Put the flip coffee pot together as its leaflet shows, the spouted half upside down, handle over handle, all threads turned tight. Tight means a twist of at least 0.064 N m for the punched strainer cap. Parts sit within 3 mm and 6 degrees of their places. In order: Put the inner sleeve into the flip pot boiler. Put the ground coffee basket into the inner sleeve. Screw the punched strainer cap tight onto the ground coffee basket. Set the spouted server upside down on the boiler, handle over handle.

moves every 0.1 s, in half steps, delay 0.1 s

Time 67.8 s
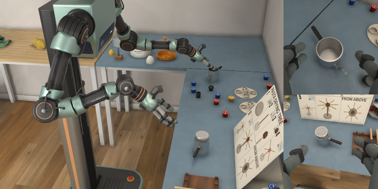C530 R525692529577564499499500400083t500449645i512550647m488550647e403672517 L597723706574565520527500404090t500554645i512447646m488447646e476677704

L500498500
L503508500t500494500i500506500m500506500
L508524503501500499500
L511534506t500496501i500503501m500502501
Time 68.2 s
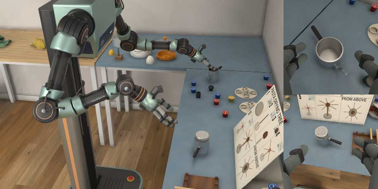C530 R525692528577564499499500400083t500449645i512550647m488550647e403672517 L598724706574565520527500404086t500552645i512449646m488449646e476677703

L511534506t500491501i500507501m500506501
L513530505t500502500i500502500m500502500
L513526505t500495500i500508500m500508500
L513524505t500502500i500503500m500502500
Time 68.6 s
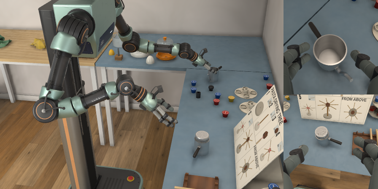C530 R525692528577564499499500400083t500449645i512550647m488550647e403672517 L601731707574564521527500404076t500547646i512455647m488454647e479677700

L513522505t500492500i500505500m500505500
L508518503t500491500i500505500m500505500
L504508502i500505500
Li500505500m500505500
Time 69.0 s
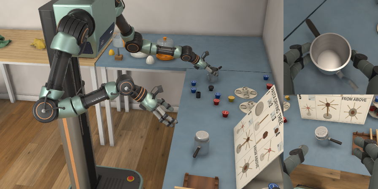C530 R525692528577564499499500400083t500449645i512550647m488550647e403672517 L603736708574564521527500404064t500540646i512460647m488459647e483677697

Lt500496499i500503500m500503500
Lt500488498i500509499m500509499
Lt500480496i500515498m500515498
Lt500478495i500517497m500517497
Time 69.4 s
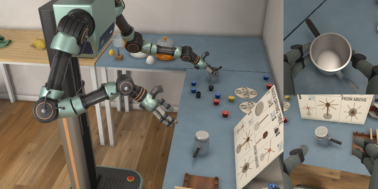C530 R525692528577564499499500400083t500449645i512550647m488550647e403672517 L603736708574564521527500404061t500539646i512461647m488461647e484677697

Lt500477495i500518497m500518497
Lt500478495
L496484496t500479495i500516497m500516497
L492458486t500480496i500516498
L488434473504504502500t500481496i500515498m500515498
L484424460510514504500
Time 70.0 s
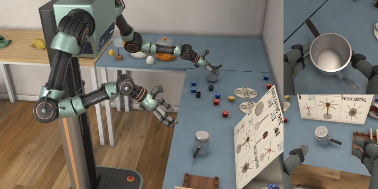C530 R525692529577564499499500400083t500449645i512550647m488550647e403672517 L603731706574564521527501404060t500538645i512462647m488461647e482677698

L479426443522534509500
L472438424539558515500
L468454417550576518500
L468464414552584517500
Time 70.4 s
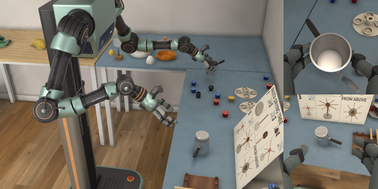C530 R525692529577564499499500400083t500449645i512550647m488550647e403672517 L598718693573567513497522402060t500538645i512462647m488461647e477678699

L468468414553588513500
L468470417552590508500
L467468416551594504500
L467468413550596500500
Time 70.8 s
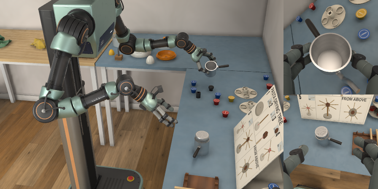C530 R525692528577564499499500400083t500449645i512550647m488550647e403672517 L592712676569572494442551436060t500538645i512462647m488461647e474680698

L467470413547598494500
L468470417546598490500
R508494512504496502500t500498500i500502500m500502500 L467468416543600484500
R529488533510488504500 L468466414540602478500
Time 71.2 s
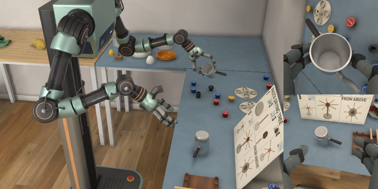C530 R525692529577564500499500400083t500449645i512550647m488550647e403672517 L585706658561574473424565505060t500538645i512462647m488461647e474681694

R549482555515474507500 L468468417536602474500
R566476572520460509500 L468470417533604468500
R573472580521450510500 L468470417529602464500
R576472583521440510500 L468470417524602458500
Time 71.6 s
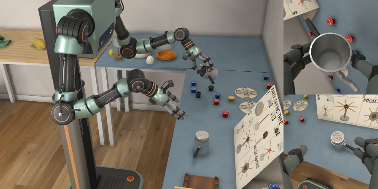C530 R536689541571567523520512403087t500448645i512551647m488551647e418680525 L578700640548573452464567565060t500538645i512462647m488461647e477682688

R570474577521436510500 L468470420518598455500
R566474572522436509500 L468470420513598452500
R562476568528438509500 L468470420507596449500
R555480561529442511500 L469470424500592448500
